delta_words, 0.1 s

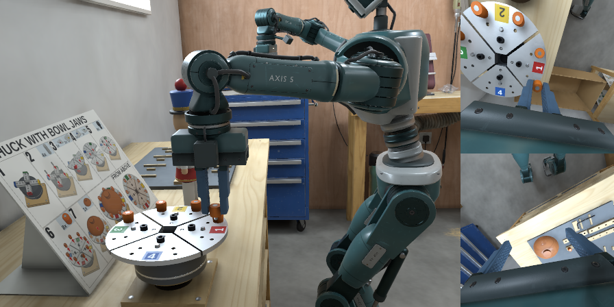R 127 120 1423, 0 100 0, -37 0 -93, 110. L -38 241 581, 0 100 1, 99 0 -14, 19. Base. Camera 403, -1 26 97, 100 6 0

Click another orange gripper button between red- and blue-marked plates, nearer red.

R right 0 L left 8 down 16 near 9 tipnear 1 ccw 1 close 19 B500500500
